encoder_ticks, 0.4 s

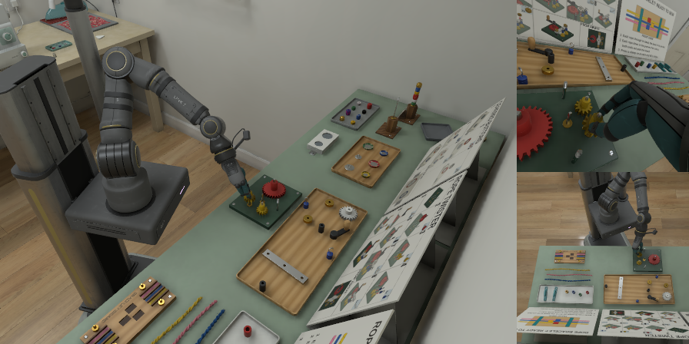R joints -113 43 -96 137 11 27 91, 420 55 64, 36 15 -92, 37 -93 -1, 4, tips 13 29 104, 13 52 105, 5 37 53. Torso joints 428. Base. Camera 629 -724 826, -17 74 -65, 97 23 0
764,2532,953,3604,2175,2352,3079,4,13,29,104,13,52,105,5,37,53,428,0,0,2048

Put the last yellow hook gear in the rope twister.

786,2540,987,3609,2186,2334,3091,0,14,39,101,14,42,102,5,38,53,428,0,0,2048
